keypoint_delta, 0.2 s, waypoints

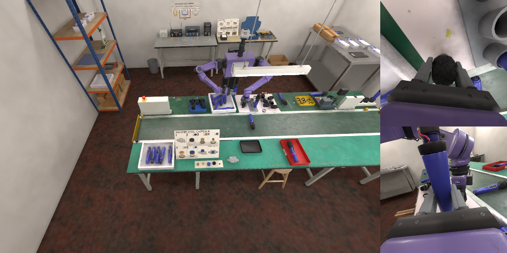R 515 1307 1597, 97 0 -23, -23 0 -97, 36. L 623 1430 1504, 0 100 0, 81 0 -58, 53. Base. Camera 1481, -2 77 64, 100 2 0

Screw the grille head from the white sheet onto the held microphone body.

R500500501498499490503499509 L499446501493500507509500495 B500500500
